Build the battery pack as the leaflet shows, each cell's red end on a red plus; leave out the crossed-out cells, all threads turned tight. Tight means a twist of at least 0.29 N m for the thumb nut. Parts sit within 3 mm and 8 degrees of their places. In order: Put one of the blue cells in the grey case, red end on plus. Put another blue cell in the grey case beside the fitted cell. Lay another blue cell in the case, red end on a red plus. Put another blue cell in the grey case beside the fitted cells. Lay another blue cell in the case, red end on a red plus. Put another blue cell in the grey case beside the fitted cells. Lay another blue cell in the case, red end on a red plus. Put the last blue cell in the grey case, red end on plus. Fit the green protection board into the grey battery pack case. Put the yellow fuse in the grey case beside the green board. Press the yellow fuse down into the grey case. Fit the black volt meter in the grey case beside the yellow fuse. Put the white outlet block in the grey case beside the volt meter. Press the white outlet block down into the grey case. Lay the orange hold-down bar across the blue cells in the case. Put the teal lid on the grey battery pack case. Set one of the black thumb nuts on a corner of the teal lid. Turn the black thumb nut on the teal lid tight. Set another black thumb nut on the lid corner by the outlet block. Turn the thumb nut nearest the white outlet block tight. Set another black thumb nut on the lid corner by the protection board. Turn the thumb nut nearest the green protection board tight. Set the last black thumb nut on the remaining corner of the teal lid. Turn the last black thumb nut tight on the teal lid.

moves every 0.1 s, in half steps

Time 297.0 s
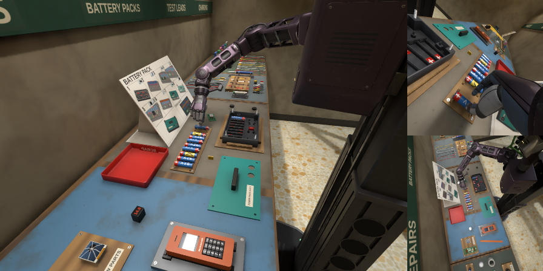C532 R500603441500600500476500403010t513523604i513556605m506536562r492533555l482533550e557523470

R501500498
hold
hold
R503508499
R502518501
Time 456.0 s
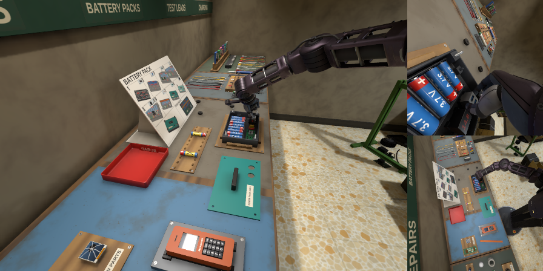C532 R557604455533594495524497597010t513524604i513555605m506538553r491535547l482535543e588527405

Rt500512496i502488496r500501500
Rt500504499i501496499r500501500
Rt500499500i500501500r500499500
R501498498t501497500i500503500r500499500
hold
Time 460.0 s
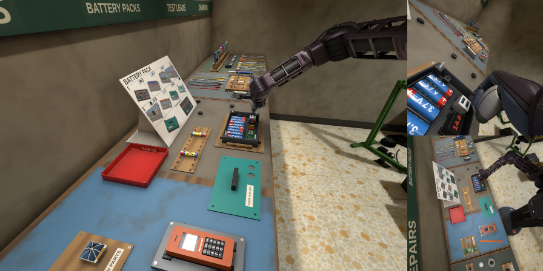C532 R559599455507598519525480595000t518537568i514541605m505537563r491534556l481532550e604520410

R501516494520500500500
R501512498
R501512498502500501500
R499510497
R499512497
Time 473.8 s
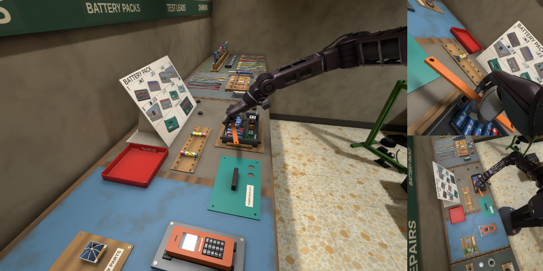C532 R531597416497600500400497505005t514528590i515552591m505538552r492536547l482535543e616526409

R534504611503524499500
R529512596503522499500
R519530565500518500500
R511542535500514500500
R504530515
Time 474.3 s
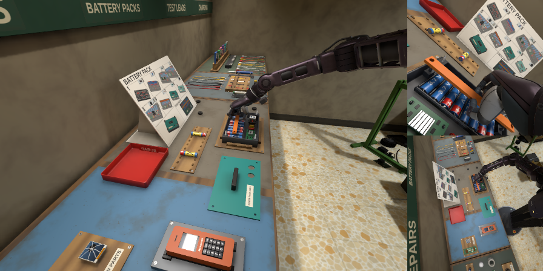C532 R538602440497600500403497525005t514528590i515552591m505538552r492536547l482535543e614529408

hold
R499500497
hold
hold
R502500495500502500500
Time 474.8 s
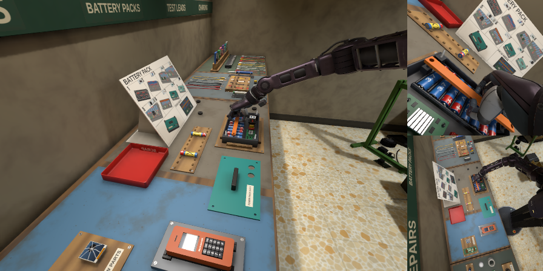C532 R538604441498600500403498526005t514528590i515552591m505538552r492536547l482535543e614530408

R501504492
R501506494
R500508496
R502510496
R502512496
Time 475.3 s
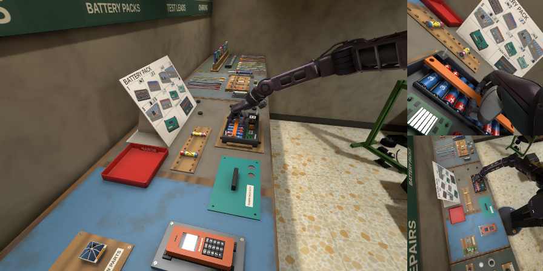C532 R538606440498600500404498526005t514528590i515552591m505538552r492536547l482535543e614531408

R499510497
R499508497
R501504498
hold
hold
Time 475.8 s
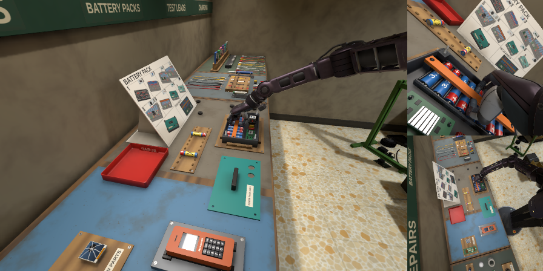C532 R538608440497600500404497526005t514527590i515552591m505538552r492536547l482535543e613532407

Rt500503499i501495498
R501500498t500501500i500499500
R501496498t500498500i500502500
R502490496t500496500i500504500
R502476496t499494500i499506500m500500501r500500501l500500501e506480507
R499460497m500499505r500499503l500499503
R499444497t500496501r500497504
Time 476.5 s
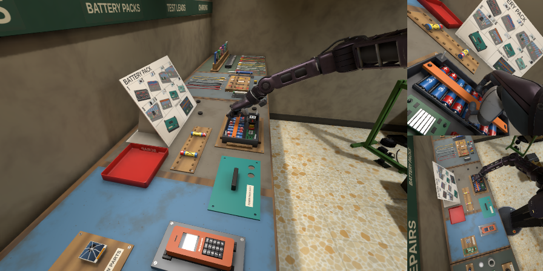C532 R538602441497600500404497526013t514522590i514559592m505537556r492535549l481534544e614529408

R499438497m500500505r500499505l501498504
R500440496m500500505r500499503l500500503
R502448496m500500504
R501468498m500500503r500500502l500500501
Rr500500503l501499502
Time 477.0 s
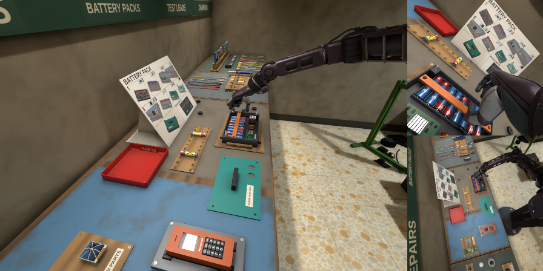C532 R538591440498600500404498526015t514520590i514559592m505537562r492534553l482534548e618523410

Rl501499502
R499498497
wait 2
R500498496
hold
R500498496
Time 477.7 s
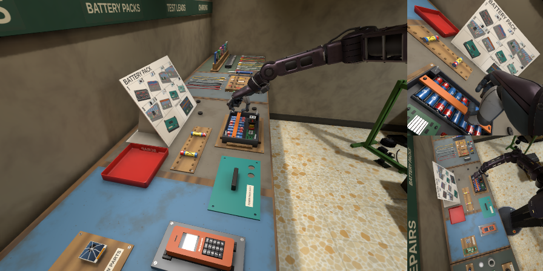C532 R538590440497600500404498526015t514520590i514559592m505537562r492534555l482533550e618523410

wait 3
Rt500499501i500501502m500500501
Rt500495507i500507508m499500510
Rt500484513i501518513m499510528
Rt501475512i504525510m499535539
Rt499477505i504520503m501547530
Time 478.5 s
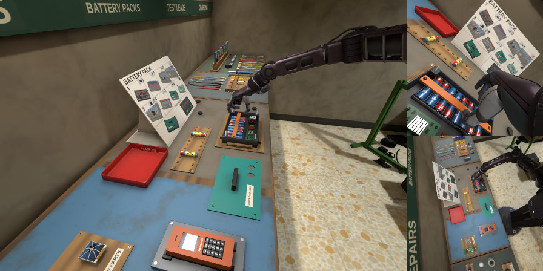C532 R538590440497600500404498526046t514504604i515579605m504547592r492534555l482533550e618523410

Ri503508500m501537515
Rt498493498i503503499m501523502
hold
hold
hold
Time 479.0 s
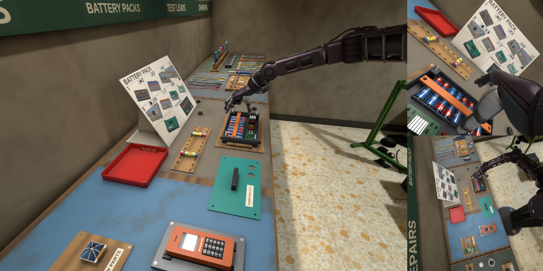C532 R538590440498600500404498526080t512489603i520587605m505589605r492534555l482533550e618523410

hold
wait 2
R496492470t500508502i500497501m500496500
R491488437t500518502i500488501m500488500
R485490406i500489500
R482494387t500511500i500492499m500489500
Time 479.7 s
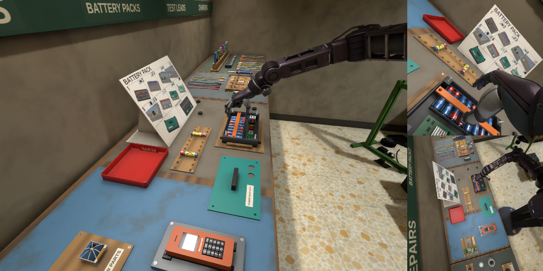C532 R536589426497600501404497526059t512505605i519576606m505578605r492534555l482533550e621522410

R480498377t500510500i500492499m500488500
R481500376499500502500t500512500i500489500m500488500
R480500377t500505500i500488500m500488500
R478498377t500504500i500495500m500495500e470522498
R479498375502498501500t500500499i500498500m500498500e458524497
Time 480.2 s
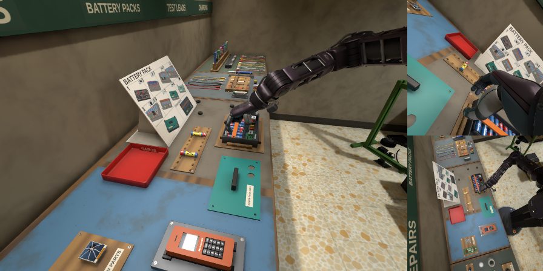C532 R531589398497600501404497526035t512515605i519563605m505563606r492534555l482533550e617526409

R478500377t501505499i500498500m500498499
R480502377t500502500m500497500
R481506380t500503500i500498500m500497500
R484526399t500499500m500501500
R487546422499500502500t500499500m501500500
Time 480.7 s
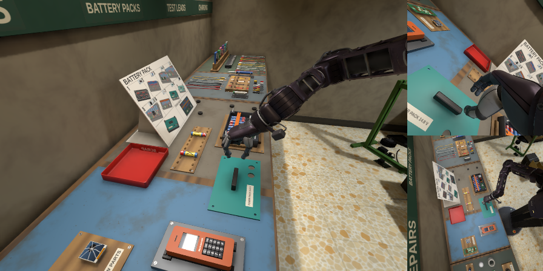C532 R526592366496600501403496525030t513518604i519561605m505561605r492534555l482533550e602537405

R492558453t500499500m501500500
R498556479m500499500e491528485
R501536494t500501500
hold
hold
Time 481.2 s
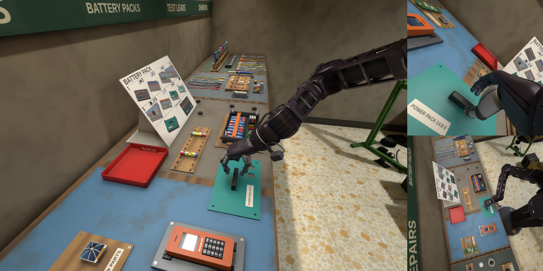C532 R525602362496600501403495526030t513518604i519561605m506560605r492534555l482533550e598545401

hold
hold
hold
R500500500
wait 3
R503510497500498500500
R506520496
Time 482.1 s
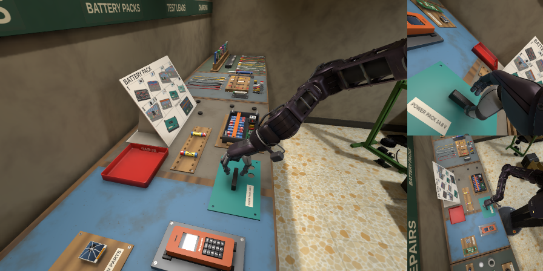C532 R526603362496600501403495525030t513518604i519561605m506560605r492534555l482533550e599545401

R503526497500498500500
R501526498
R501522498
R501516498
R499508497
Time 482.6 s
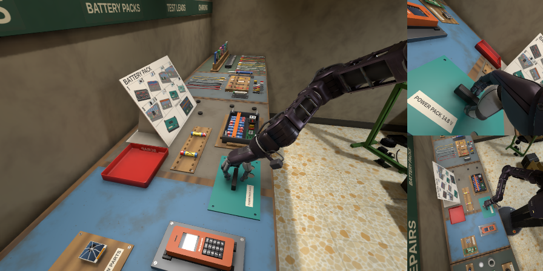C532 R526609362496600501403495524030t513518604i519561605m506560605r492534555l482533550e600547399

hold
hold
hold
Rt500511500i500488500m500488500
hold
Rt500507500i500493500m500494500
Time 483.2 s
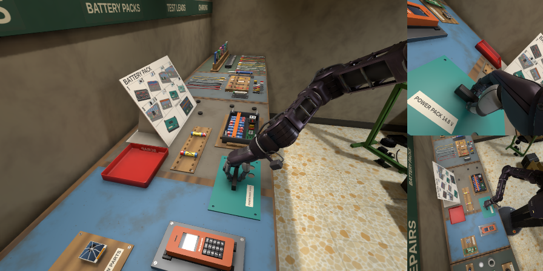C532 R526609362496600501403495524012t513527605i520551606m506551606r492534555l482533550e600548399

Rt500505498i500497498m500498498r500500499
Rt501512496i499495498m499495497r500500498l500500498
Rt502519492i499491496m499492495r500500497
R500480500t502518493m499492496
R500446500i499490496m500491496r500500498l501500498
R503418517i498491497r500500498
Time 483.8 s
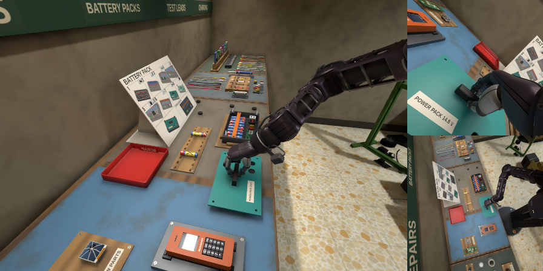C532 R526602362495600501403495524009t513529604i520550605m505551604r492534552l483533547e600546400

R508400541r500500498l501500498
R516416573r500500498l500500498e547424538
R523454602e567430532
R526484623m499492497r499500498l500500498e575438523
R527496630
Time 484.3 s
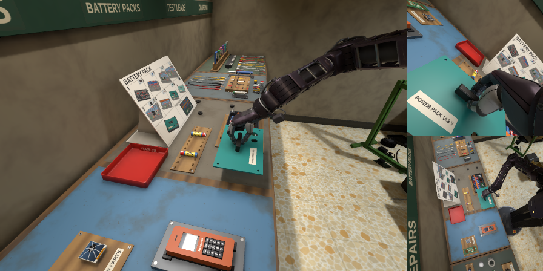C532 R531588386496600501403496524009t513529604i519551605m506551604r492533549l482533544e613529408

R527498630
R528500629503502499500
R526498628r500501499l500501499
R527498630
R525498625
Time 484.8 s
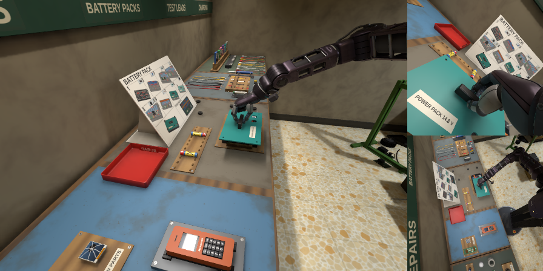C532 R538588417496600501403496525009t513529604i519551605m505551605r492534548l482534543e624521409

R524500614
R519506594500500500500
R513520565
R509522535r500501499l500501500
hold
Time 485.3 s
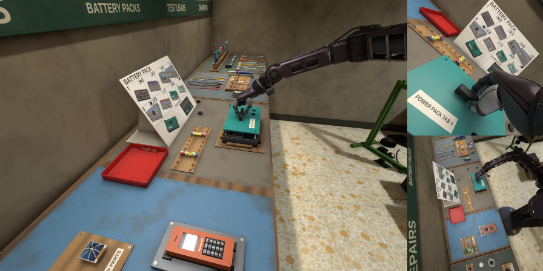C532 R542592439496600501403496525009t513529604i519551605m505551605r492535547l482535543e622522409

R500500500
hold
hold
R500500496
R501502494503498499500
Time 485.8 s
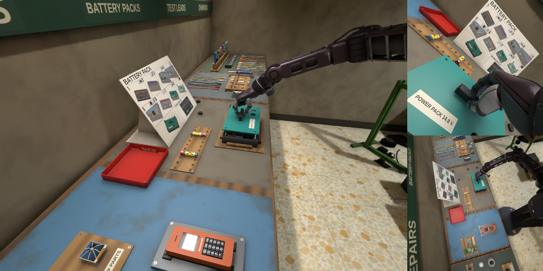C532 R542593439496600501403496525009t513529604i519551605m505551605r492535547l482535543e622522409

R501506494
R500508496
R500510496
R502510496
R501510498
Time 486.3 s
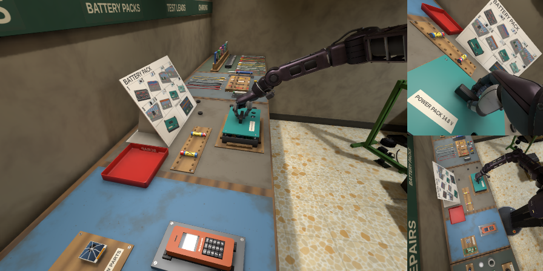C532 R542595439496600502403496524009t513529604i519551605m505551605r492535547l482535543e621523409

R499508497
R499508497
R500510496
R500510496
R501510498t501517494r500501500
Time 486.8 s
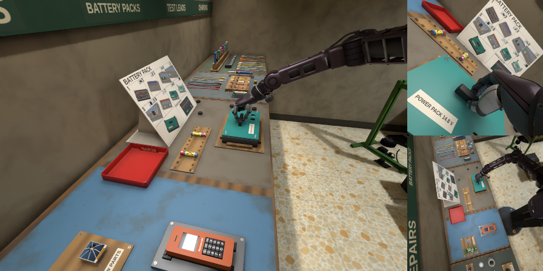C532 R542599439496600502403496524009t513529604i519551605m505551605r492535547l482535543e620525409

R501506498
hold
hold
Rt500511496i500494498m500495498
Rt500502500i500499500m500499500
R499496497t500498500i500502500m500502500
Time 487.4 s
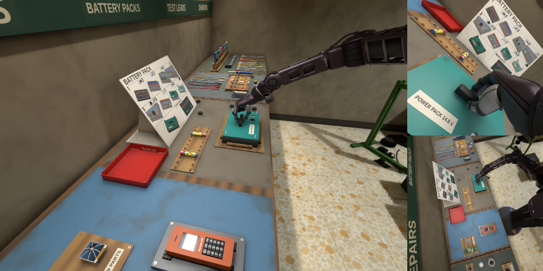C532 R542599439496600502403496524011t512528604i520551605m506551605r492536547l482535543e620525409

R499492497t500496500i499504500m500504500
R499480497t500492500i500508500m500508500r500499501l500499501
R501468498t500491500m500508500r500499504l500499503
R501462498t500494500i501505500r500499503l500499502
R500462496r500499506l501499504e507480503
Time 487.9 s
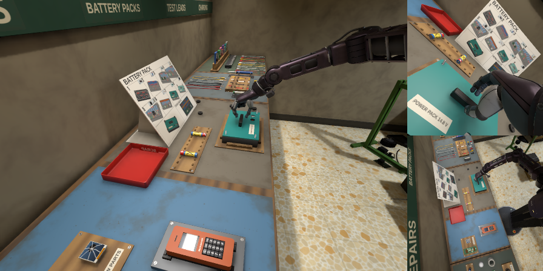C532 R542593439496600502403496524029t512519604i520560605m506560605r492535550l482534545e622523409

R499474497r500499504
Rr500500504l500499503
Rr500500502
Rl500500502
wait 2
R500498496
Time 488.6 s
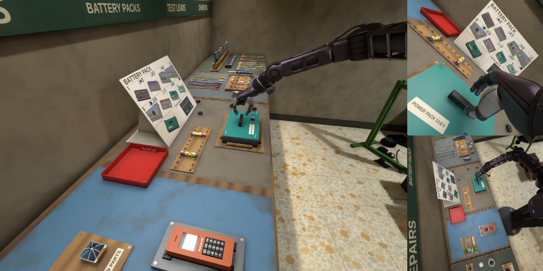C532 R542591439496600502403496524030t512518604i520560605m506561605r492534555l482533550e622521410

hold
R500498496
hold
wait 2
R501482498
R501468498
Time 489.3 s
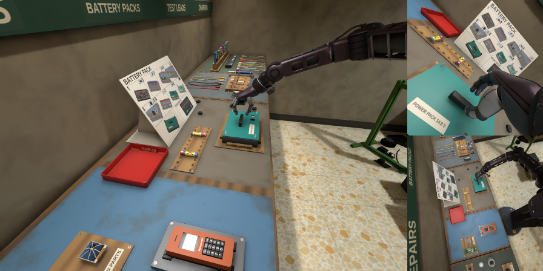C532 R542590439496600502403496524030t512518604i520560605m506561605r492534555l482533550e623520410

R499472497
R500488496
hold
hold
B503498498
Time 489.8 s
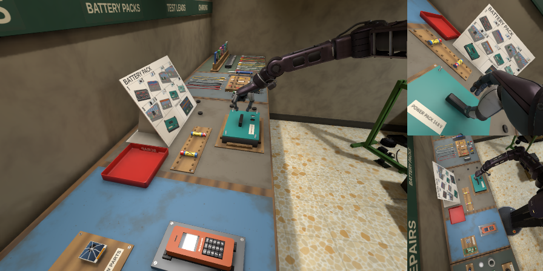C532 R542586439496600502403496524030t512518604i520560605m506561605r492534555l482533550e624519410

B510494493
B522487485
B533481476
B542474469
B549470464
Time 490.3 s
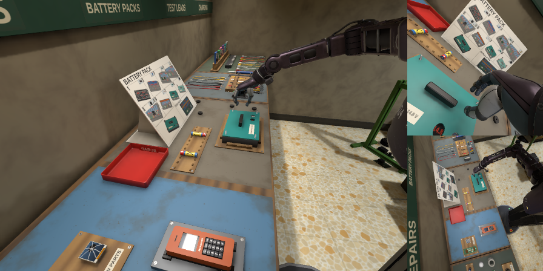C532 R545586455496600503405496530030t512518604i520560605m506561605r492534555l482533550e624519421

B554467462
B555466460
B555466460
B550469463
B545473468
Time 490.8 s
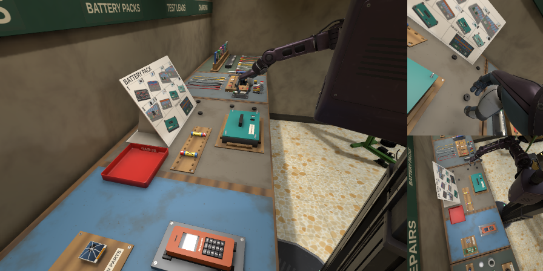C532 R553587493497600503410496544030t512518604i520560605m506561605r492534555l482533550e627519447

B537477473
B528483480
B515491489
hold
hold
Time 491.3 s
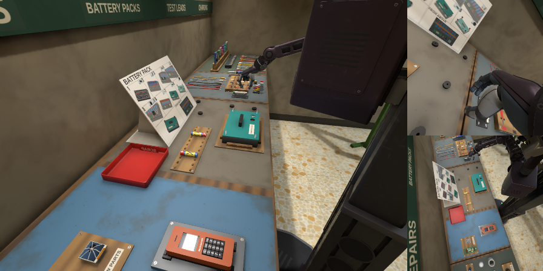C532 R559587508497600503413496549030t512518604i520560605m506561605r492534555l482533550e630519458

hold
hold
hold
hold
hold
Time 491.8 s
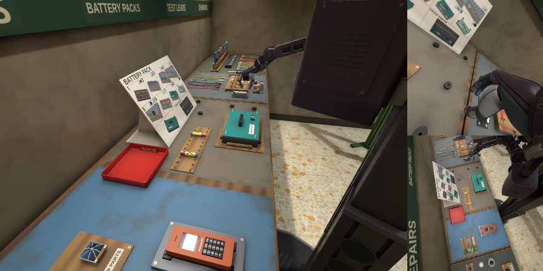C532 R558586508497600503413496549030t512518604i520560605m506561605r492534555l482533550e629519458

hold
Ri500501500
Rt500495501i499507501m499494497
Rt500485502i496517502m499482485
Rt500477500i494524500m499477469
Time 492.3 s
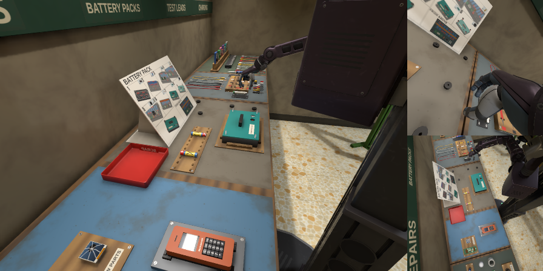C532 R558586508497600503413496549033t512515605i520565606m505557603r492534555l482533550e629519458

Rt501477498i495520497m500485468
Ri497512497m501495476
Ri498505498m501498490
Rm500499495
Ri499500500m500500497
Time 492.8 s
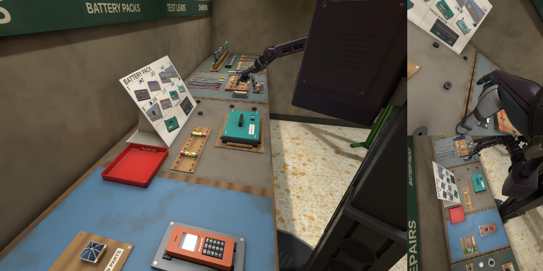C532 R558586508497600503413496549060t513490603i513589604m505536565r492534555l482533550e630519458

hold
hold
R509504484500496500500t500506501i500495501
R520510470498492499500t500511499i500489498
R529516460498488499500t500514493i500488494
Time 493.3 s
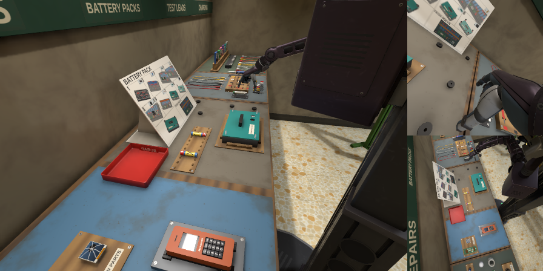C532 R560587505497600502412496547051t513495604i513583605m505537563r492534555l482533550e632519457

R531522459499486497500t500513488i500487487
R533530456499484497500t500510488i500489489
R530536457499484497500t500508494i500492495
R524542467499484497500t499503499i500499500m500500499l500500499
R514548478498486499500t500501499i501497499l501500500
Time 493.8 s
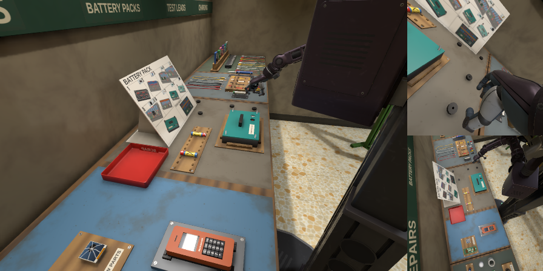C532 R568596495499600502406498534027t513512592i513566593m505537563r492534555l482533550e637519454

R506548485498488499500t500503498i501497498
R503546488499490497500t501508497i501492497m500500499r500500499l500500499
R503540493499492497500t500502499i500498499m500500501r499500500l499500500
R502534496498494499500t500505499i500495499m500500499r500500498l500500499
R499520497500496500500t500498501i499503501m500500501r500500501l500500501
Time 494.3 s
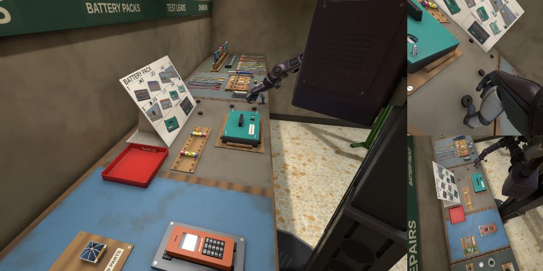C532 R570607493500600500403500526019t513517590i514561590m505537562r491534555l482533549e634524455

Rr500500501
hold
hold
R501506498
R501516498
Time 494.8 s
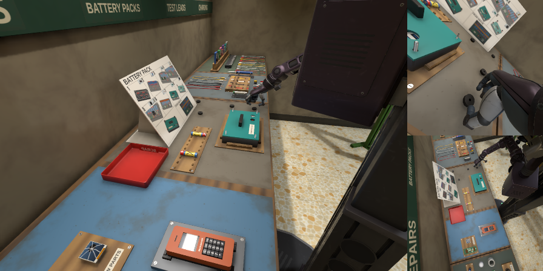C532 R570609493500600500403500525022t513515591i513564591m505537563r492534556l482533550e634525455

R499522497
R498520499
R498516499
R499512497
R499508497
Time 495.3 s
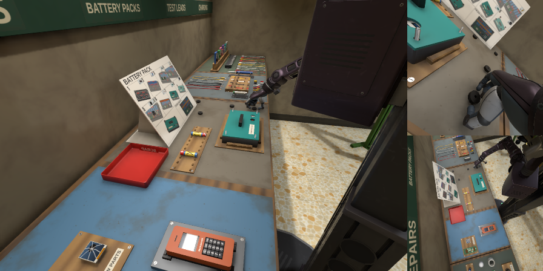C532 R570614493500600500403500525022t513515591i513564591m505537563r492534556l482533550e632529455

hold
hold
hold
Rt501512500i501489501
hold
Rt501508500i501494500
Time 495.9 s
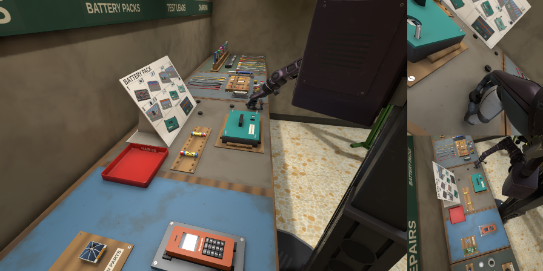C532 R570614493500600500403500525011t514523591i514556592m505537563r492534556l482533550e632529455

R499498497t500500499i500499498m500500499r500500499l500500499
Rt500503497i501495496m500500497r500500498l501500498
Rt500507496i501492495r500500497
R499480497500494500500i501493497m500500497l501500498
R497448497500486500500t501509497i501491497m500500497r500500498l501500498
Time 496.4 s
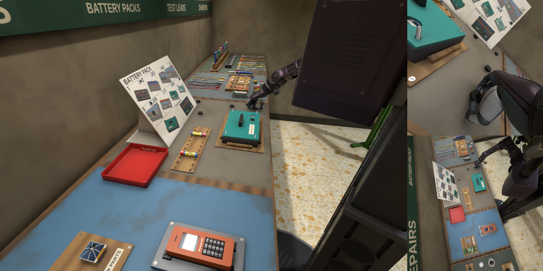C532 R570613493500600500403500524010t514523590i515555590m505537559r492534553l482533548e632528455

R490416487500474500500r500500498
R483396470500462500500t501509497m500500497r500500498l500500498
R466406443500452500500r500500498l500500498
R449444414499450497500e498480505
R437476395499450497500m500500498r500500498l500500498e479494513
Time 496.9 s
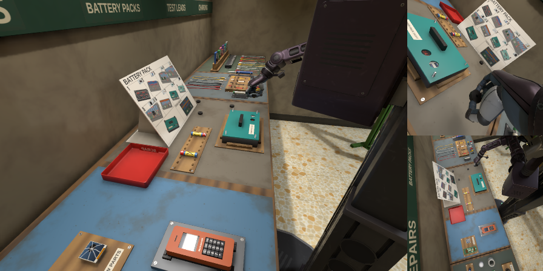C532 R563593482500600501401500490009t514524590i514555591m505537556r492533550l482533545e636520455

R431492389498448499500e470512513
R430500386499448502500e460520515
R431502384499448502500m500501498r500501499l500501499
R430498386500450500500
R430498386498450499500
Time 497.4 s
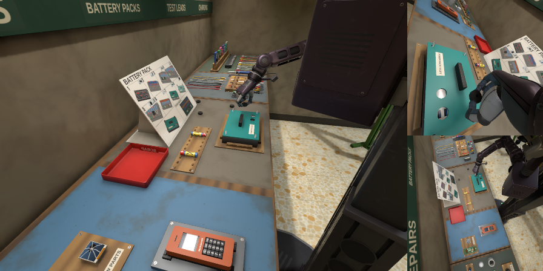C532 R548592456500600501413500451010t514524590i514555591m505538553r492534548l482534544e625524459

R429498385498450499500
R430500386500450500500r500501499l500501499e407528513
R434500392500452500500e402524509
R439500401500456500500e403522503
R450506416500464500500
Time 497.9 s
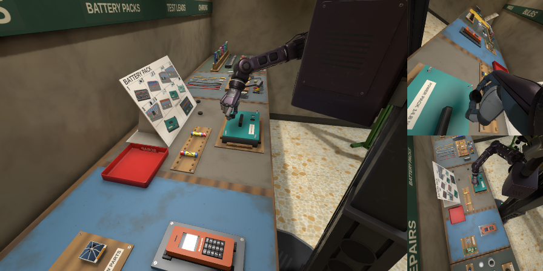C532 R528592425501600501446501416010t514524590i514555591m505538552r492535547l482535542e600532462

R463514435499472502500r499501499
R478516460497482501500
R491510481
R498502495500498500500
hold
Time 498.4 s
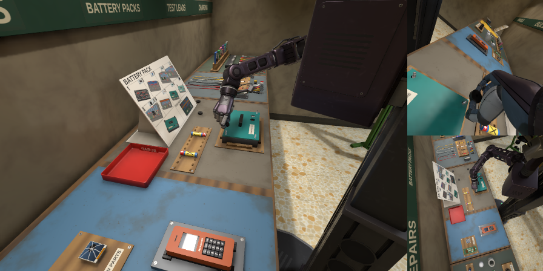C532 R523594416500600500459500409010t514524590i514555591m505538552r491536547l482535542e590536460

hold
hold
R500510500
R502520501
R502522501
R501518498
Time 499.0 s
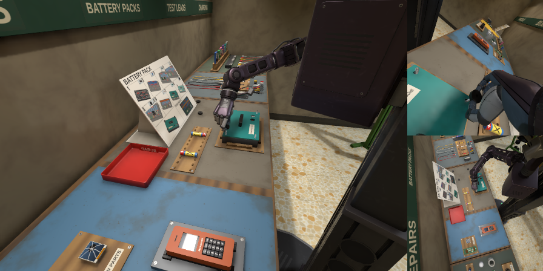C532 R523598417500600500459500409010t514524590i514555591m505538552r491536547l482535542e591537459

R499514497
R499510497
R499508497
R499508497
hold
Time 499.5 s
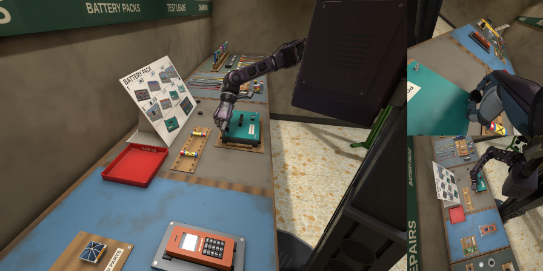C532 R523601417500600500459500409010t514524590i514555591m505538552r491536547l482535542e590539459

hold
hold
R501502498t501505498i501495498
R501506498t500501500i500499500
R501508498t500498500i500502500
